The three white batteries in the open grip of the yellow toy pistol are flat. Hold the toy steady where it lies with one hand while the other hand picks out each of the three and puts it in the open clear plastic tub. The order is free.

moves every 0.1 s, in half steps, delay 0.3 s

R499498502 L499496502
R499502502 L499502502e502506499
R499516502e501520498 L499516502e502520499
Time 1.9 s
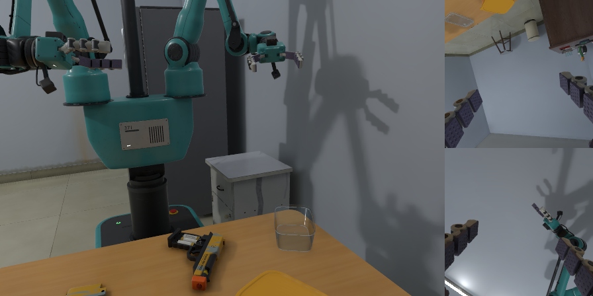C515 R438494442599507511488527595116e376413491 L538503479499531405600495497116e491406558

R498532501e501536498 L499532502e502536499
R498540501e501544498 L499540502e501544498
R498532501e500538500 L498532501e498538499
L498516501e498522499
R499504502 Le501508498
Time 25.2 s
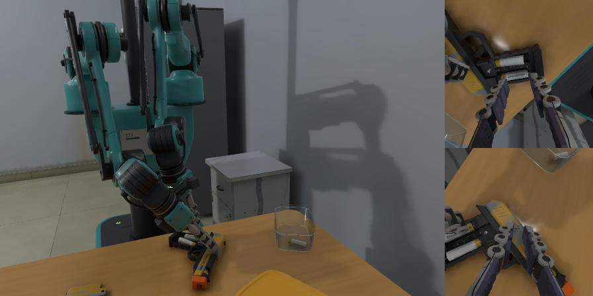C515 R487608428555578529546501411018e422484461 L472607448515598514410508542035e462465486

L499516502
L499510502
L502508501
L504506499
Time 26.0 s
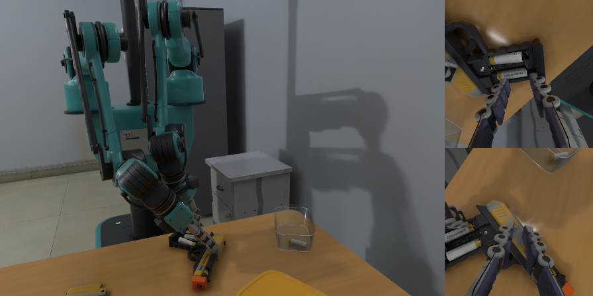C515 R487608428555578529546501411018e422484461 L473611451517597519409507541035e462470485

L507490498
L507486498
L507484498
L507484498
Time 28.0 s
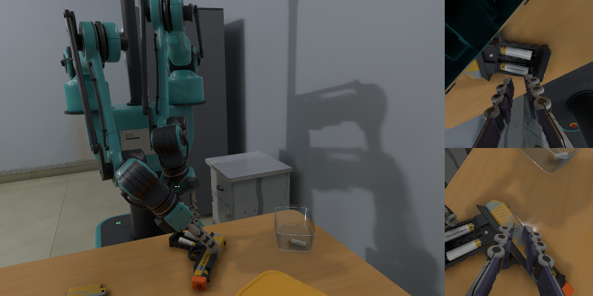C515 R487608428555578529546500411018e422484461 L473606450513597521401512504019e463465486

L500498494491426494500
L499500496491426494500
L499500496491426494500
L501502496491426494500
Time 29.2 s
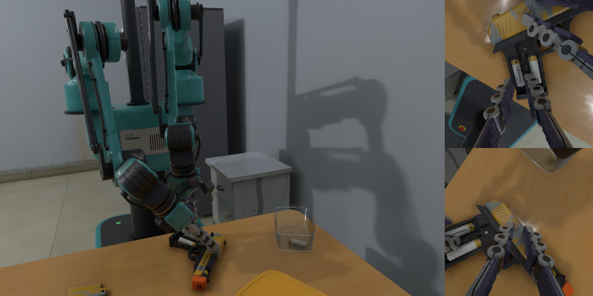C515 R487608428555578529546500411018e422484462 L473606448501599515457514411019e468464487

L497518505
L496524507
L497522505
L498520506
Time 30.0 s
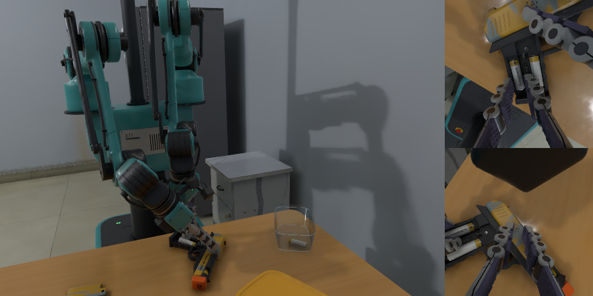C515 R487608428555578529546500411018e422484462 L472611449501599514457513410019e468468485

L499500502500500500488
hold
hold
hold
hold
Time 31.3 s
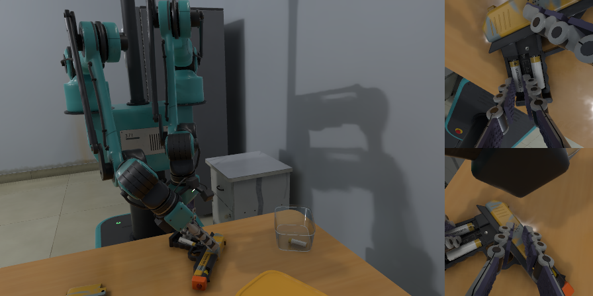C515 R487608428555578529546500411018e422484462 L472612449501599514457513410013e468469485

L539436500495528495500
L574444501493536494500
L603462502493536494500
L622480501493532494500
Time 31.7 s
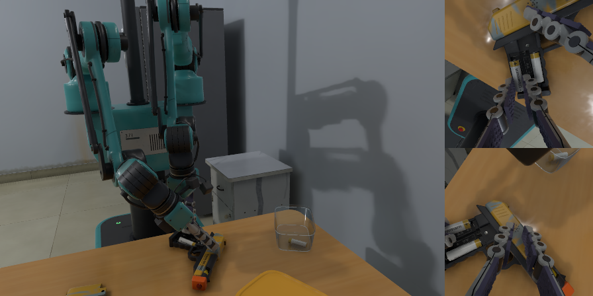C515 R487608428555578529546500411018e422484462 L472606449502599514456514411013e468464487

L630486501496530493500
L632486501494530492500
L632486501494532492500
L631486503494532492500
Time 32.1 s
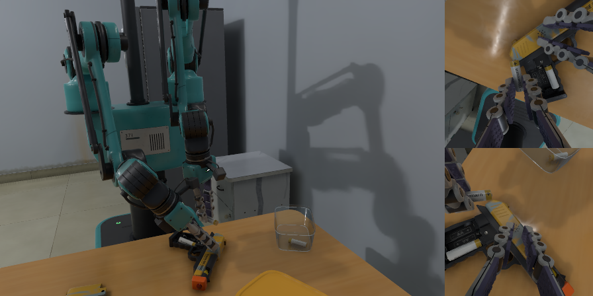C515 R487608428555578529546500411018e422484462 L487599449507599510439512422013e475457491

L629486503494532492500
L630486501494530492500
L630486501494530492500
L630488501496530493500
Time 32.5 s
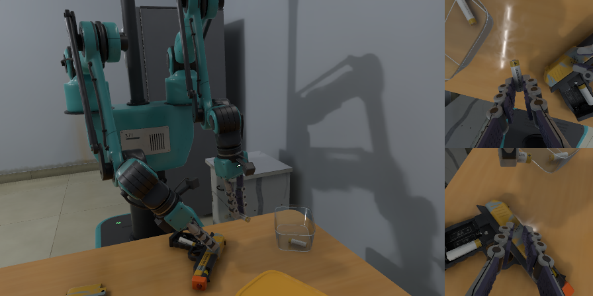C515 R487608428555578529546501411018e422484462 L510597449511599505426512434013e486456494

L624490501496530493500
L586492502495522495500
L545494501
hold
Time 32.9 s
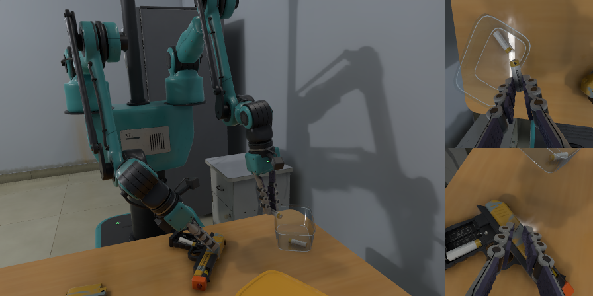C515 R487608428555578529546500411018e422484462 L532595449515599499416512447013e497456499

hold
hold
L516526500499508498500
L531554500499516498500
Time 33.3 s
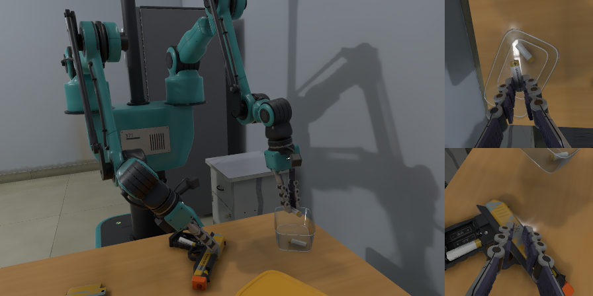C515 R487608428555578529546500411018e422484462 L543594449517598496411513455013e502456501

L531578500497518497500
L519584499497516497500
L504572499
L500554500
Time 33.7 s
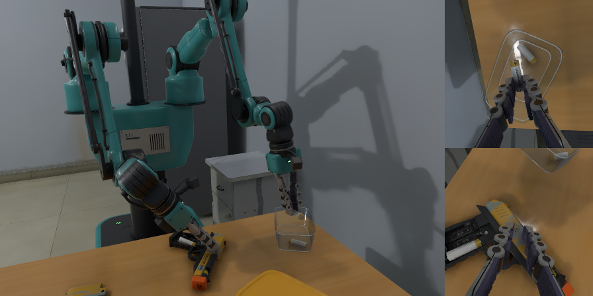C515 R487608428555578529546500411018e422484462 L545598449518598494410514459013e504459501

L499534502500502500500
L499518502500502500510
L500508500500502500506
hold
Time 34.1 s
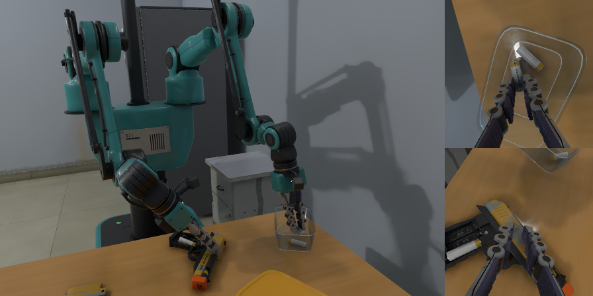C515 R487608428555578529546501411018e422484462 L547611449518598492408514465013e507471498

hold
hold
hold
hold
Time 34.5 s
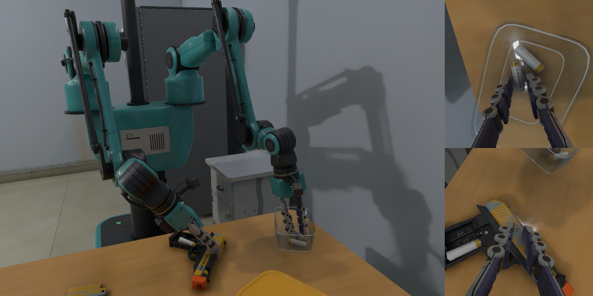C515 R487608428555578529546500411018e422484462 L547614449518598491407514466020e508473497

hold
L498454501501494504500
L494414500504486509500
L473392499504478516500
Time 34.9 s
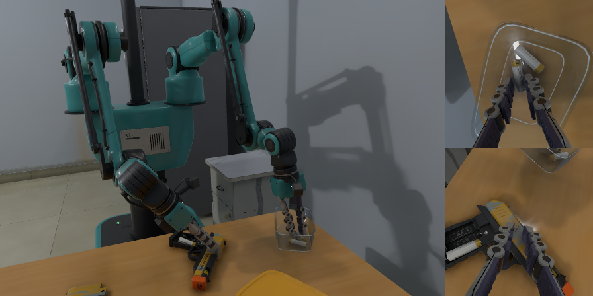C515 R487608428555578529546500411018e422484462 L547614449518598491407514466019e508474497

L449402497505474520500
R500510500 L417434495507472522500
L392468493508470525500
L374496490508470525500
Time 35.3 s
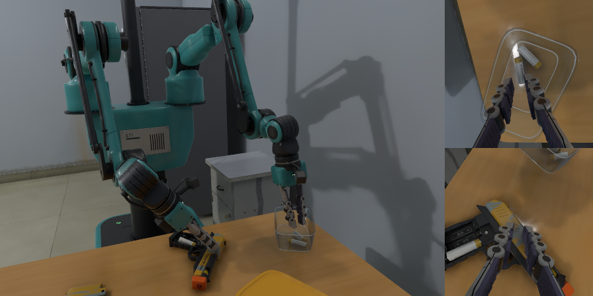C515 R487608428555578529546501411018e422484461 L546603449515599494409511460019e506464500

L370508491506470524500
L370512491506470524500
L370512491506470524500
L370512491508470525500
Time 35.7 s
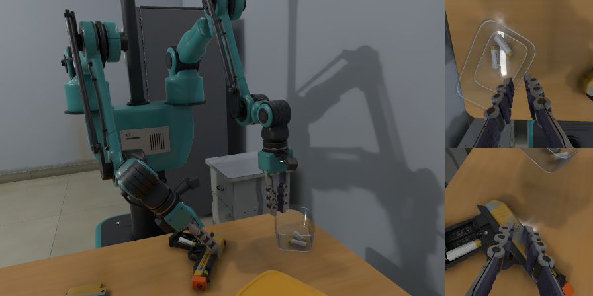C515 R487608428555578529546501411018e422484462 L530596448502600499416501445019e500457500

L368512490508470525500
L368512490507470527500
L368512490506470526500
L370512491506470526500
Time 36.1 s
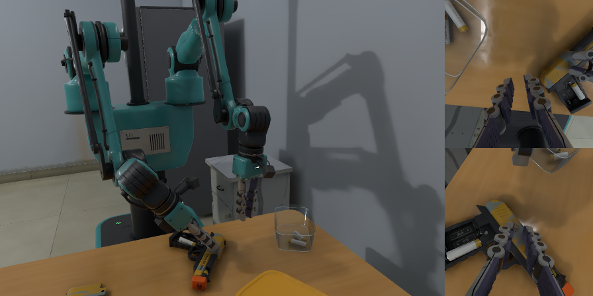C515 R487608428555578529546501411018e422484462 L509598446489599502427493432019e494458496

L373514490507470527500
L389524492507466529500
L411534493509464529500
L445528496507472522500
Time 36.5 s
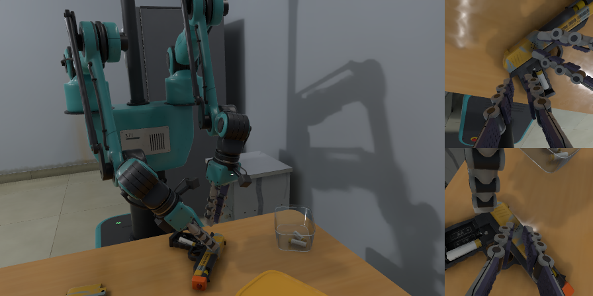C515 R487608428555578529546501411018e422484462 L487600445474597503442487420019e487461492

hold
hold
hold
hold
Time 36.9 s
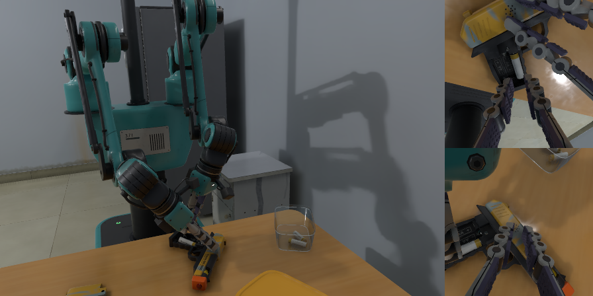C515 R487608428555578529546501411018e422484462 L471605444460592501460484410019e484467489

L498510501
L496520501
L494524500
L494522498
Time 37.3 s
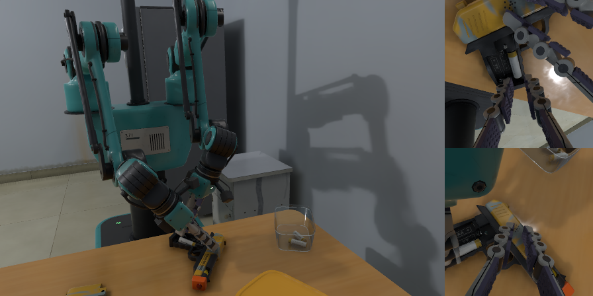C515 R487608428555578529546501411018e422484461 L470606444458591501463483409019e484468488

L494518498
L494516498
L496512499
hold
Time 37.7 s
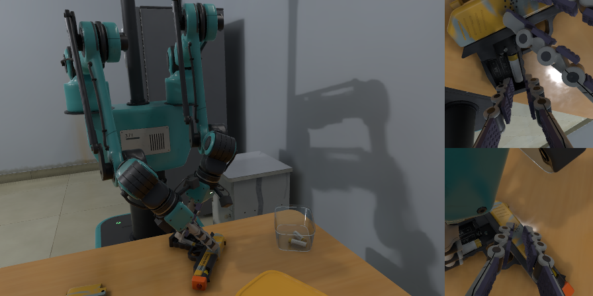C515 R487608428555578529546501411018e422484462 L469609444458591501463483409019e484472487

hold
L500500500500500500488
hold
hold
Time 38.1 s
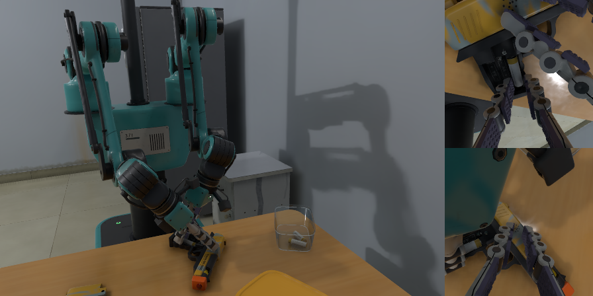C515 R487608428555578529546501411018e422484462 L468612443458591500463483409019e484474486

hold
hold
hold
hold
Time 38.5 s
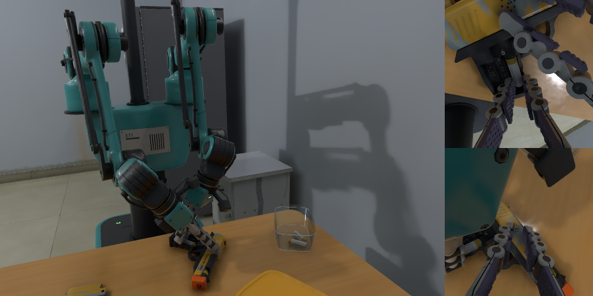C515 R487608428555578529546501411018e422484461 L468612443458591500463483409014e484474486

hold
L499490502
L499480502
L499470502
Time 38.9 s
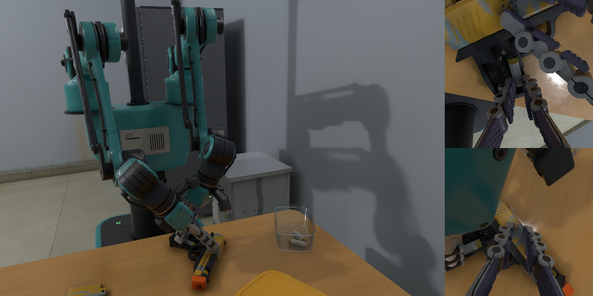C515 R487608428555578529546501411018e422484461 L468612443458591500463483409013e484474486

L501462502
L515448504499494498500
L535436507495488495500
L569444514496484493500
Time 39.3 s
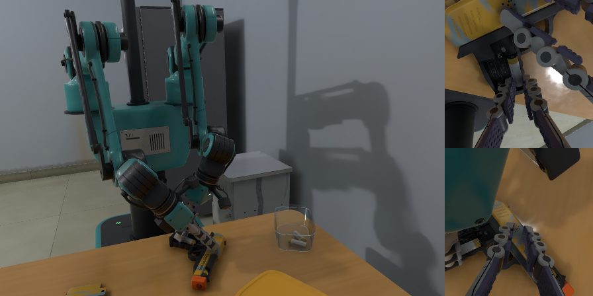C515 R487608428555578529546501411018e422484462 L468609443458591500463483409013e483472487

L596464519496484493500
L618480524496486493500
L626486525496486493500
L627486527496486493500
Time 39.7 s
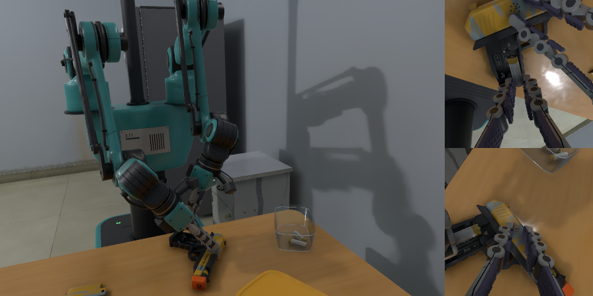C515 R487608428555578529546501411018e422484461 L474600444460592497467483407013e485463491

L625486526496486493500
L625486526496486493500
L625486526496488493500
L627486527498486491500
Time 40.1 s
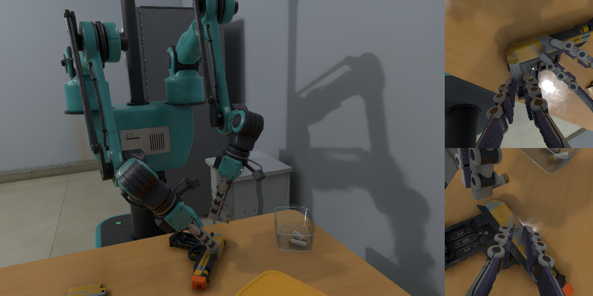C515 R487608428555578529546501411018e422484462 L494598448464593491475481405013e496459497

L625488526498486491500
L625490526498486491500
L618492524496488493500
L582494517497492495500
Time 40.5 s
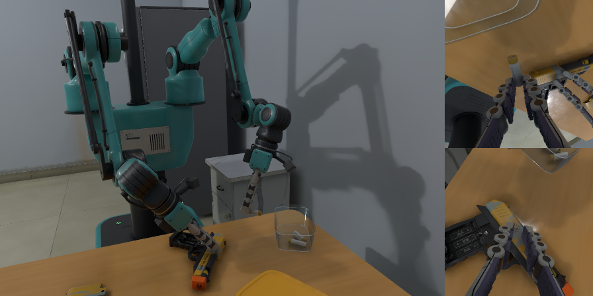C515 R487608428555578529546501411018e422484461 L515596453468594486481480404013e507458503

L543496509
hold
hold
hold
